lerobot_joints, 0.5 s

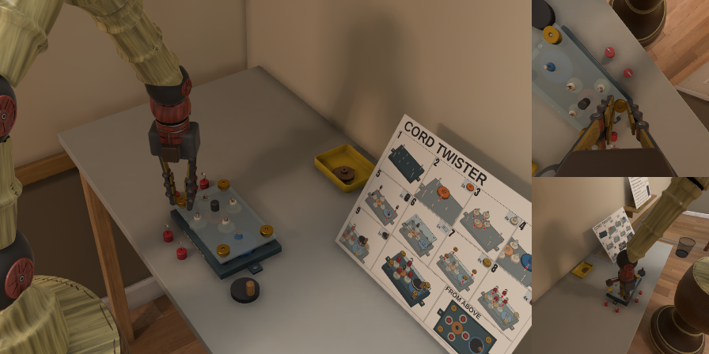R joints -38 14 38 97 0 30 164, 436 314 67, 1 1 -100, -80 60 0, 24. Torso joints 247. Base. Camera 42 -740 1034, 38 67 -64, 87 -50 -1
{"j1.pos": -37.6, "j2.pos": 14.0, "j3.pos": 38.2, "j4.pos": 96.7, "j5.pos": 0.1, "j6.pos": 30.2, "j7.pos": 164.3, "grip.pos": 18, "t1.pos": 247.0, "forward.pos": 0.0, "left.pos": 0.0, "turn_left.pos": 0.0}

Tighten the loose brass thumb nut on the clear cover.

{"j1.pos": -37.5, "j2.pos": 14.0, "j3.pos": 38.3, "j4.pos": 96.7, "j5.pos": 0.3, "j6.pos": 30.2, "j7.pos": 115.3, "grip.pos": 29, "t1.pos": 247.0, "forward.pos": 0.1, "left.pos": 0.1, "turn_left.pos": 0.0}
